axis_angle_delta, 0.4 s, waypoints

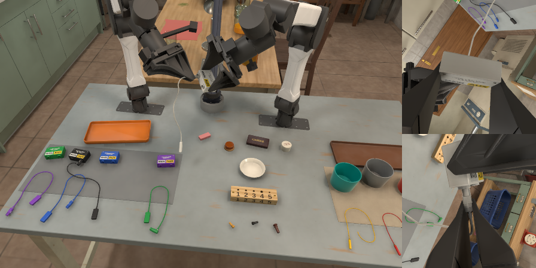R 325 -25 344, 43 61 -66, 37 55 75, 9. L 311 22 328, 20 -83 -52, 80 45 -40, 59. Camera 975 104 755, -72 -11 -69, -15 99 0

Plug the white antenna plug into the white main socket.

right position: 0.1 -0.7 0.4; rotation: 0.38 0.40 0.84 0.4; gripper: 0.0
left gripper: 4.9
